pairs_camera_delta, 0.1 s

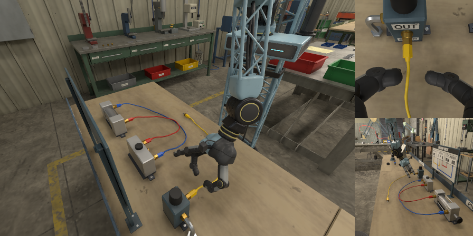R 79 212 561, -42 87 27, -53 -47 71, 33, tips 0 -29 158, 30 124 157, 0 27 160, -30 125 157. Base. Camera 1439, -1 -80 -60

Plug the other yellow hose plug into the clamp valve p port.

position x=+6 y=-41 z=+22 rotation rx=-5.4 ry=+7.2 rz=+0.2 grip=+1 thumb thumb_x=+0 thumb_y=+0 thumb_z=+0 index index_x=+0 index_y=+0 index_z=+0 middle middle_x=+0 middle_y=+0 middle_z=+0 ring ring_x=+0 ring_y=+0 ring_z=+0
